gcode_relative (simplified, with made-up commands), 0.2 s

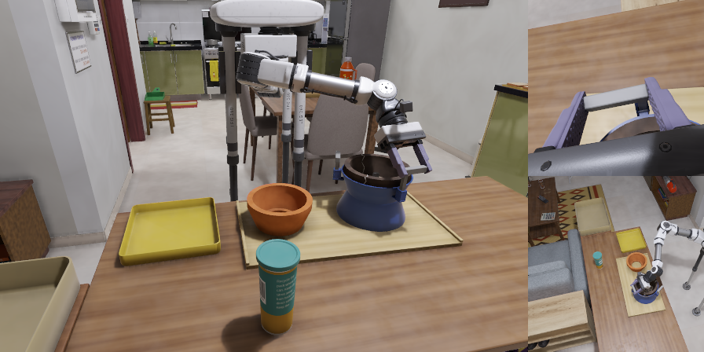R 877 258 194, 74 14 -66, 17 -98 -1, 62. Camera 1551 -208 533, -89 12 -44, 14 99 0

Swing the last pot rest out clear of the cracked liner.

G91 G1 X0.0 Y0.0 Z-4.6 A0.0 B0.0 C0.0 S52.0
